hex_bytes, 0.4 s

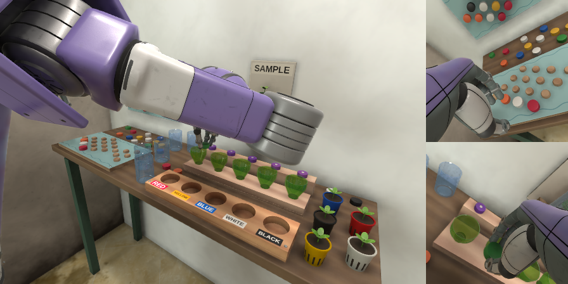R -17 256 648, 0 100 0, 55 0 83, 23, tips 16 28 124, 24 66 125, 6 66 125, -10 43 56. L -568 222 797, 0 100 0, -33 0 -94, 33, tips 15 -23 124, 24 -70 125, 6 -71 126, -10 -41 65. Base. Camera 1189, 1 36 93, 100 -4 0

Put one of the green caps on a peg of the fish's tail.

C9F6F88427F57F2680E93800800800800800800800800800800800800800800800800800800A8F800800800800800800800800800800800800800800800
